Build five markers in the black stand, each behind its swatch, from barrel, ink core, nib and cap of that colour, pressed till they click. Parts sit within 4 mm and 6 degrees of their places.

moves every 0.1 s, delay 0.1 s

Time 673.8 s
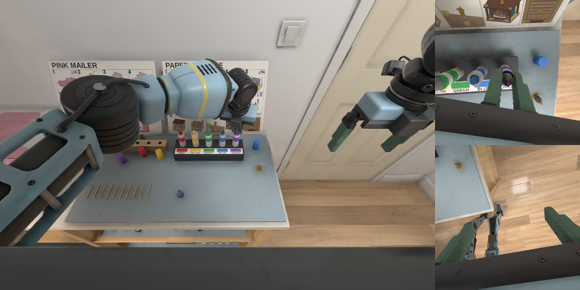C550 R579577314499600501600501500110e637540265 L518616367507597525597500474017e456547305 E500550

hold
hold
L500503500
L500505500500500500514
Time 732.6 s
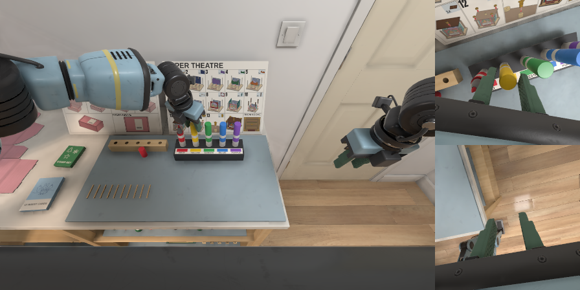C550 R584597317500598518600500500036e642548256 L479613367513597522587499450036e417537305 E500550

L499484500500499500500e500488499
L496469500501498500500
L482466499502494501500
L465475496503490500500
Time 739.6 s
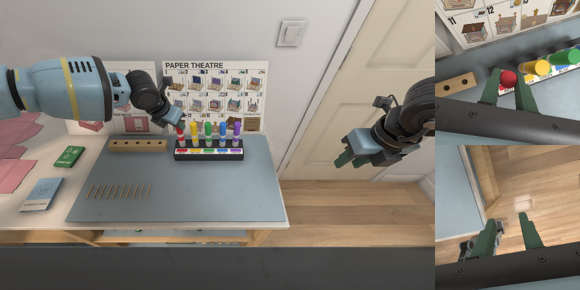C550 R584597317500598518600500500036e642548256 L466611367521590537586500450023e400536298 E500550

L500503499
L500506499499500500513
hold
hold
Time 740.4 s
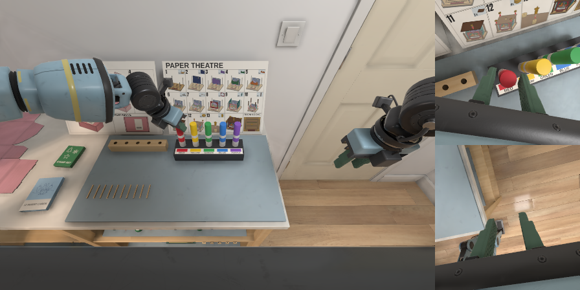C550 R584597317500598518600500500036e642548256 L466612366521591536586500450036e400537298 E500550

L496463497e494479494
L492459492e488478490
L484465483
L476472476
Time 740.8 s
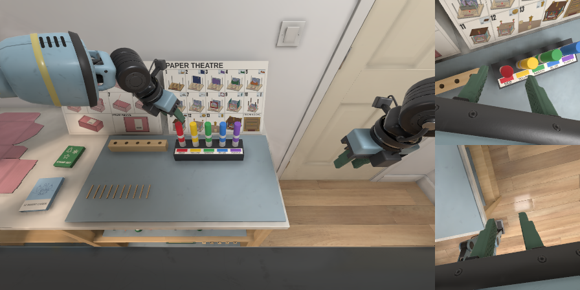C550 R584597316500598517600500500036e641548256 L464596364522590537586500450060e397529295 E500550

L470483471
L467493468
L467503468
L470508470e471504471
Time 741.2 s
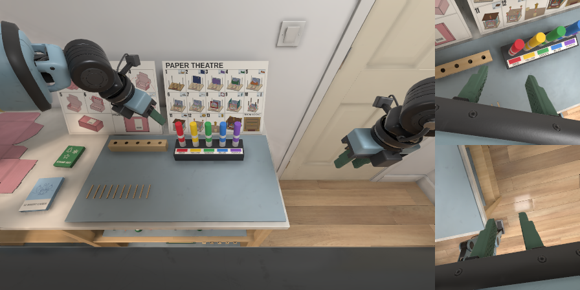C550 R584597316500598518600500500036e642548255 L451590351522590537586500450060e383526284 E500550

L476513475
L483513482
L491509490
L497503497
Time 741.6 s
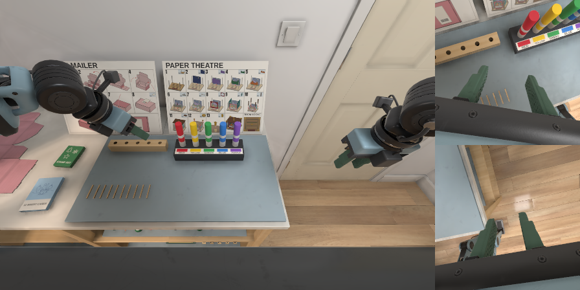C550 R584597316500598518600500500036e642548256 L442595342522590537586500450060e372528274 E500550

hold
hold
hold
hold
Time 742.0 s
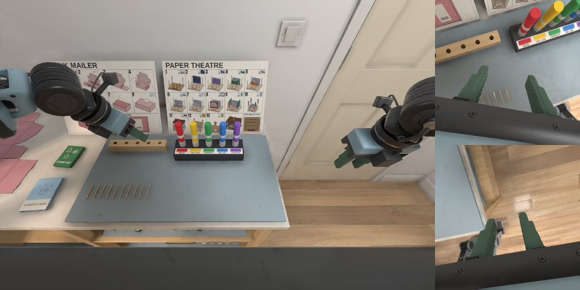C550 R584597316500598518600500500036e642548255 L441595341521591537586500450060e372529273 E500550

hold
hold
hold
hold
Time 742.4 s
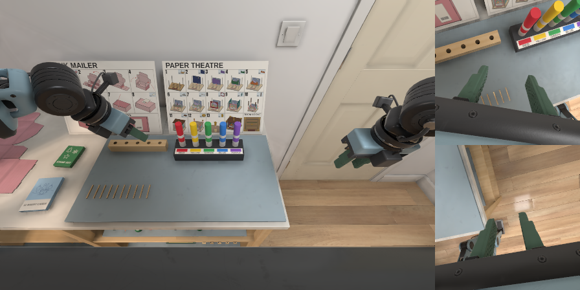C550 R584597316500598518600500500036e642548256 L441595341521591537586500450060e372529273 E500550

done
